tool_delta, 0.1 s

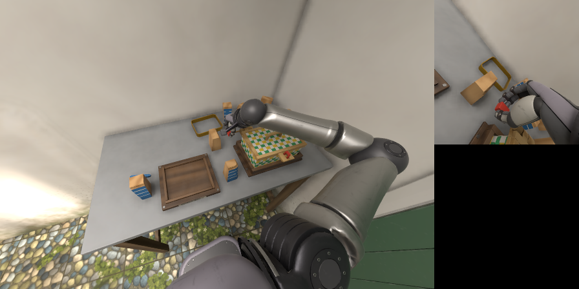R 51 429 406, -1 100 1, -34 -1 94, 12, tips 12 28 104, 20 52 105, 5 52 105, -9 36 47. Base. Head -26 51. Camera 1336, 0 78 63, 100 0 0

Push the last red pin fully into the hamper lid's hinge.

R488500500500500500488t501510497i499494499m500495498r500500501 B500500500
